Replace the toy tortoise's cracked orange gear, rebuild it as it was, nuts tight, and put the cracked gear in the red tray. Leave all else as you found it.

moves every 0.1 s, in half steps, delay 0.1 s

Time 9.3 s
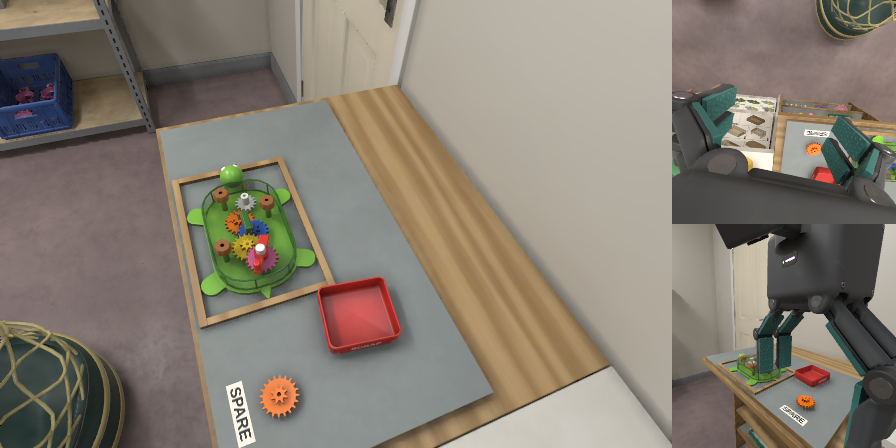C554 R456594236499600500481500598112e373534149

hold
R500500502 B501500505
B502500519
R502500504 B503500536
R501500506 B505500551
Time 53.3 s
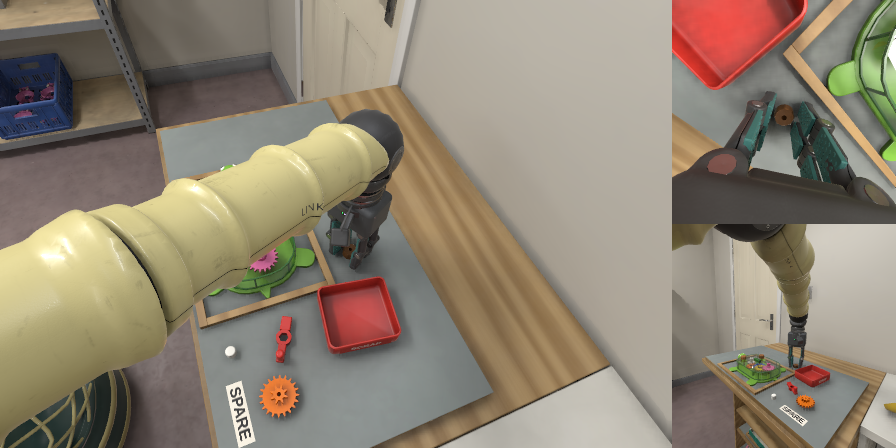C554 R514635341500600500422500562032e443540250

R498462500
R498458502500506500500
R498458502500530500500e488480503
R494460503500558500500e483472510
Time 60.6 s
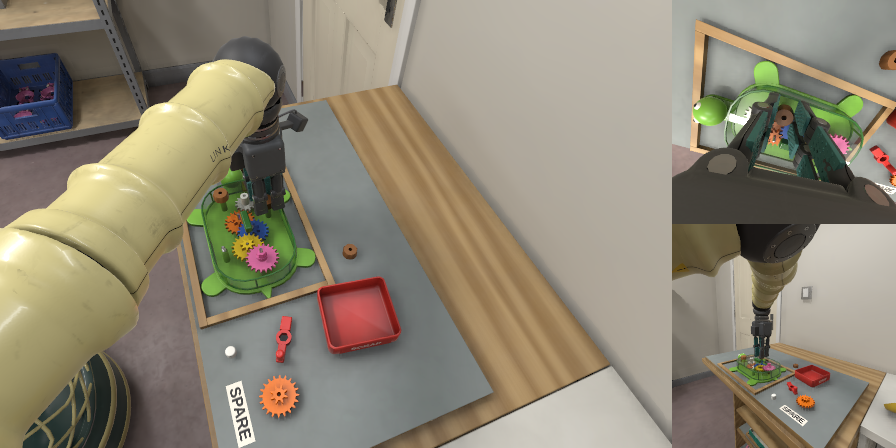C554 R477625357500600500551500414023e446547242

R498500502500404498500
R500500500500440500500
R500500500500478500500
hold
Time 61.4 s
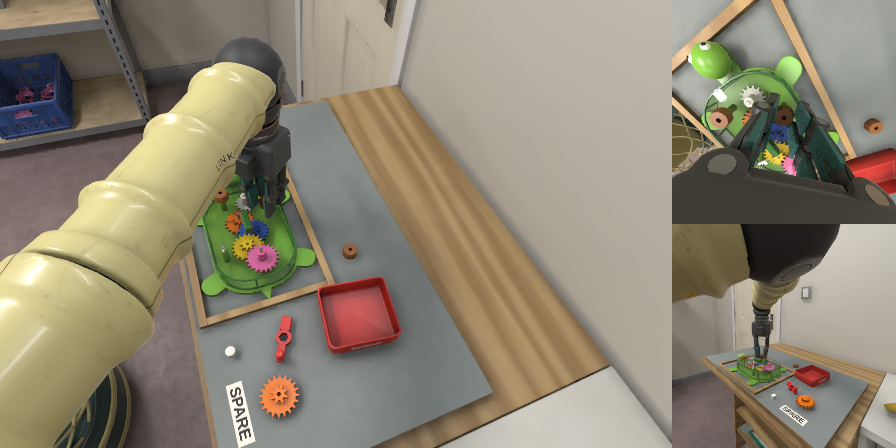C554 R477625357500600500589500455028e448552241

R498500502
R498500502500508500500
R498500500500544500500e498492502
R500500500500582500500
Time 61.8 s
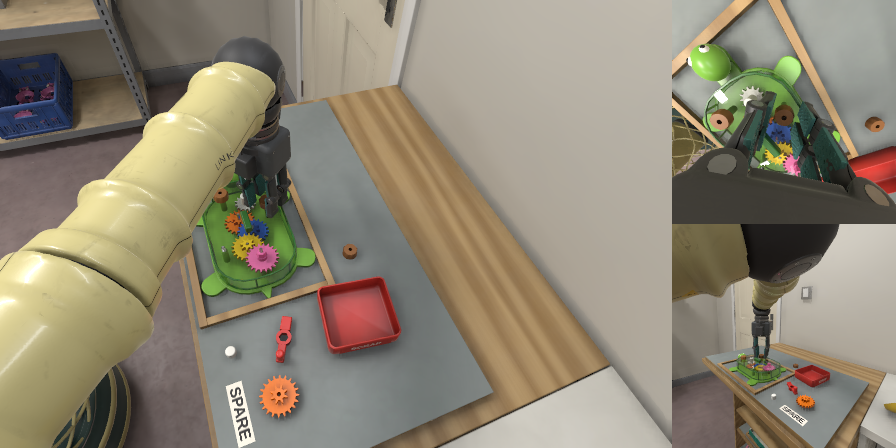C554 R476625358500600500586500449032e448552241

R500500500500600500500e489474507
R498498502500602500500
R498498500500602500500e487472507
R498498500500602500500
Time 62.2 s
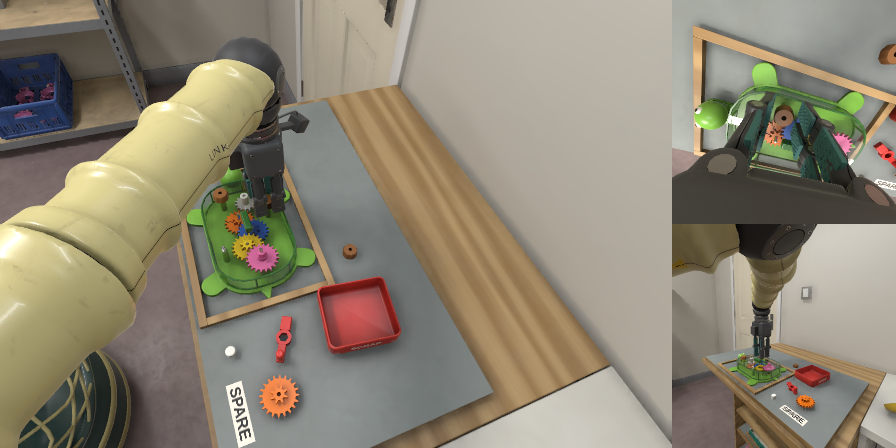C554 R476625358500600500529500404032e446547243

R500500500500604500500e487472509
R500498500500604500500
R500498500502602500500
R498498502502602500500e483468512
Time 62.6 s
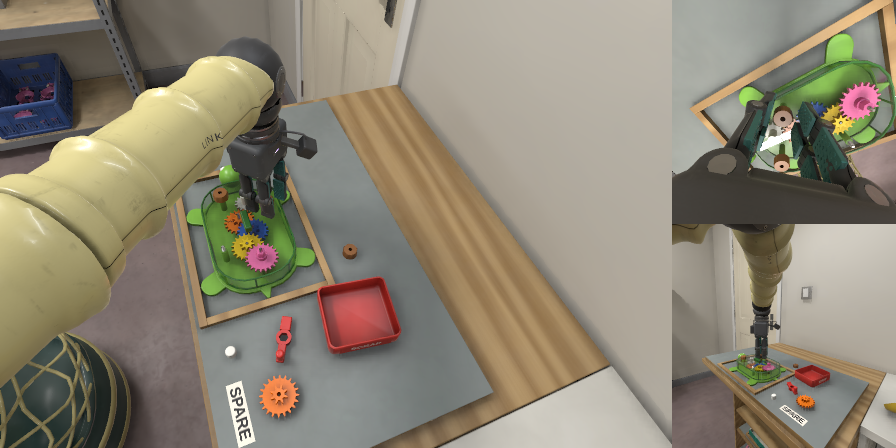C554 R477625357500600500462500408032e443540245

R498498502500602500500
R500500500500602502500e480466518
R500498500500602500500
R500498500500604500500e476464520
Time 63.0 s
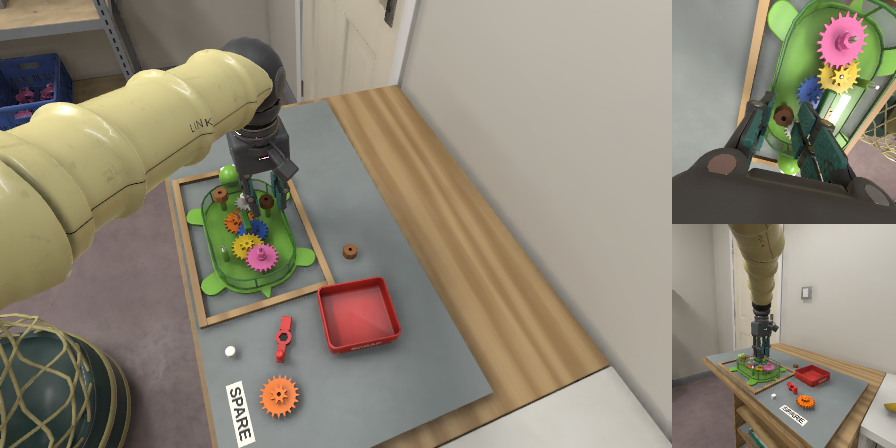C554 R476625357500600500405500470032e439533248

R498498500500604500500
R500500500500602500500e474462524
R498498500500602500500
R498500500500602500500
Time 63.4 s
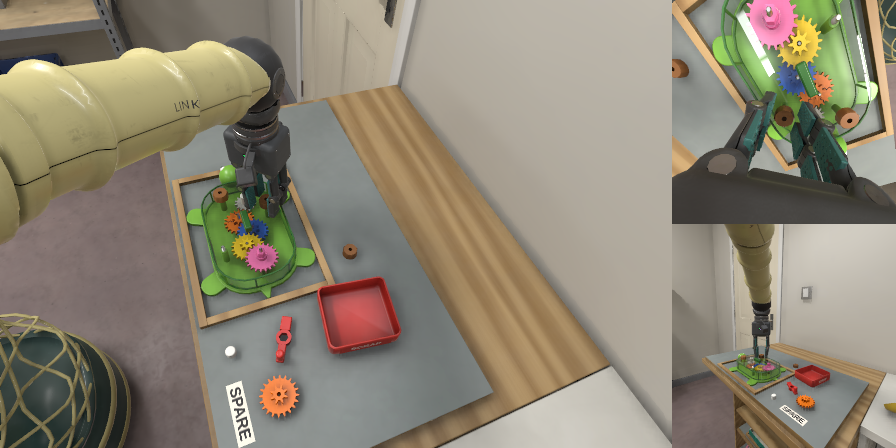C554 R476625357500600500411500546032e433524253

R500498502500602500500e467462533
R500498502500602500500
R500500500502602500500
R498498500502602500500e460462542
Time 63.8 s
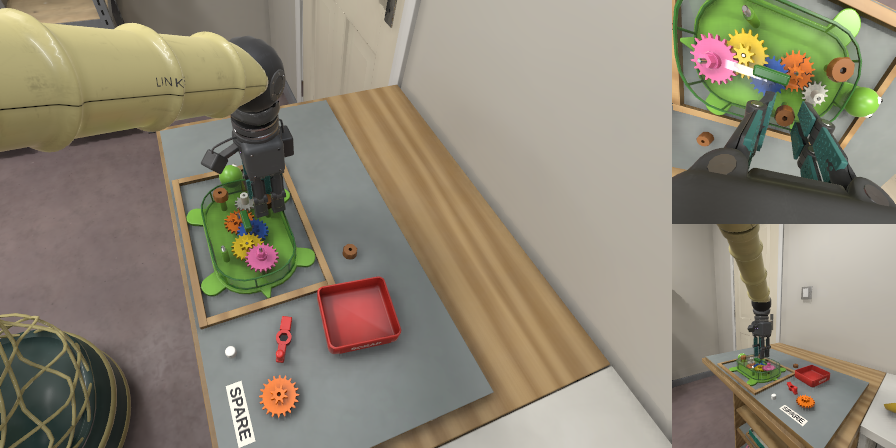C554 R477625357500600500469500595032e425516261

R498498500500602500500
R500500500500602500500e459466550
R500500502500602500500
R498498500500602500500
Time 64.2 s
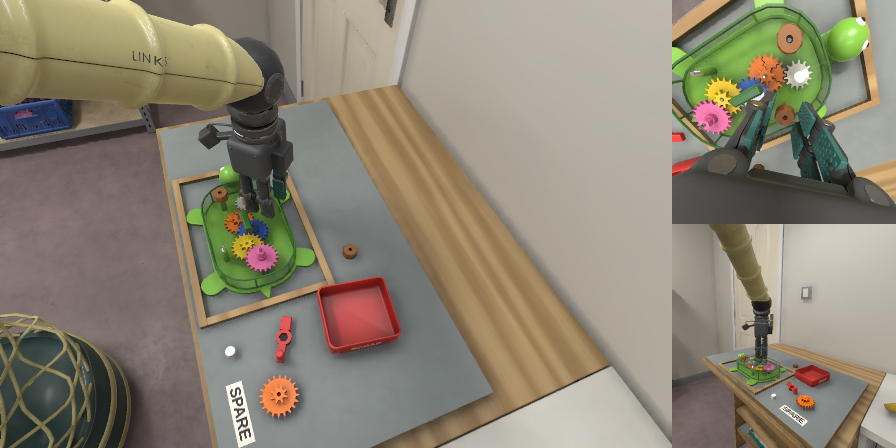C554 R476625357500600500545500589032e416507271

R498498500500602500500e452476558
R500500500500602500500
R500500500500602500500
R498498502500602500500e452486562
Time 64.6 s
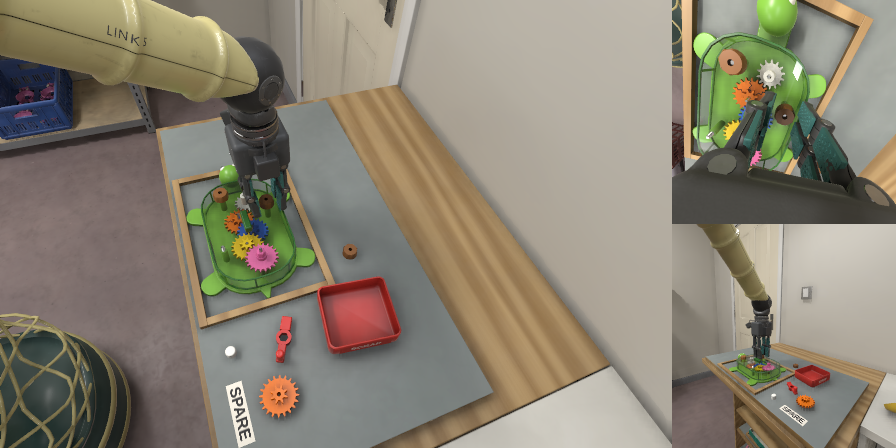C554 R477625357500600500595500532032e406502284

R498498502500602500500
R502500498502602500500
R500500500500602500500e451498566
R498498500500596500500
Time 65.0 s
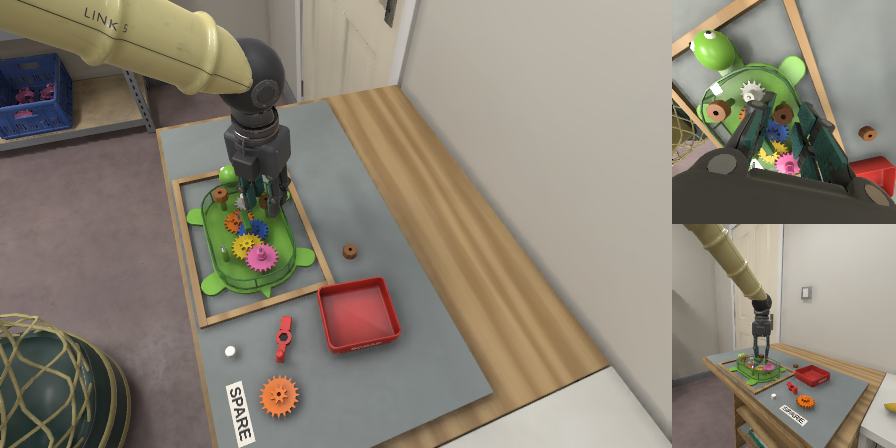C554 R477625357500600500594500465032e395500298

R500500500500558500500
R500500500500520500500
hold
hold
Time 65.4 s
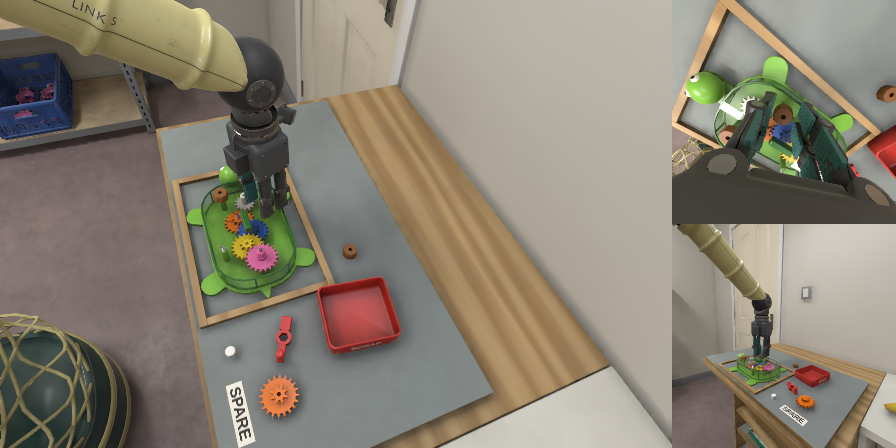C554 R477625357500600500568500426032e389500307

R498500502
R500500502500498500468e493502513
hold
hold
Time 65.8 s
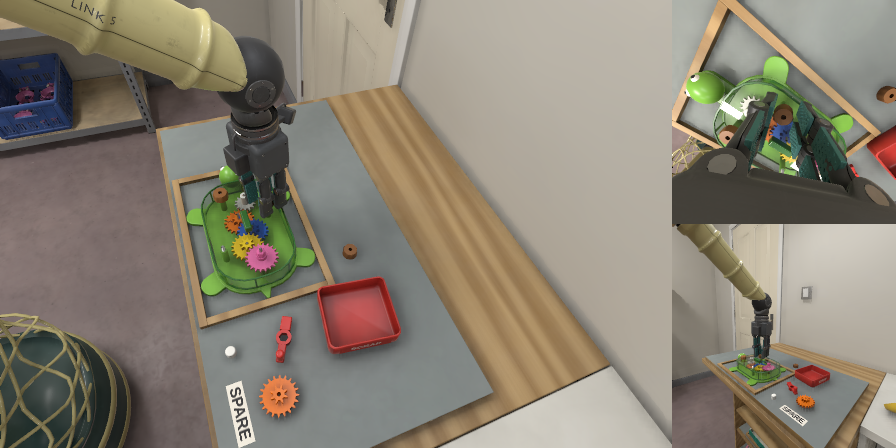C554 R477625358500600500568500427022e388500308

hold
R500500500500494500500
R500500500500458500500
R500500500500418500500e537494445
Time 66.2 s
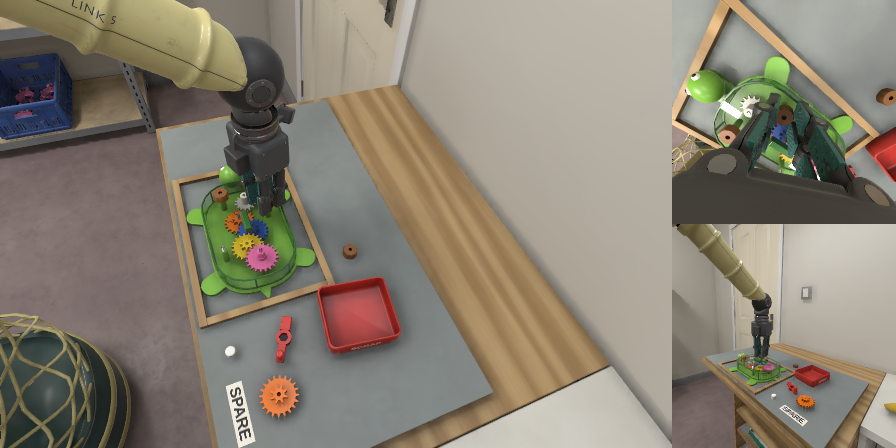C554 R476625358500600500573500431021e388500309

R500500500500400500500
R500500500500398500500e549502428
R498500502500398498500
R498500500500398500500e549510430
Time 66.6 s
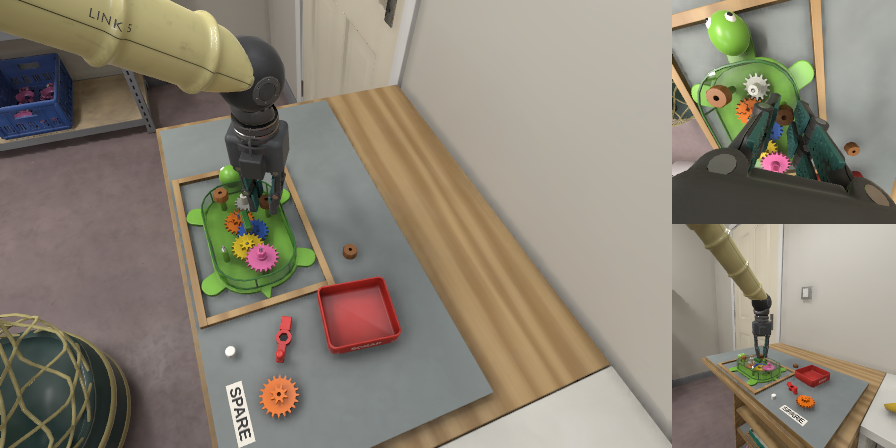C554 R477625358500600500599500489021e397500296

R500500500500398500500
R500500500500398500500e553518433
R498500500500398500500
R498500500500398500500
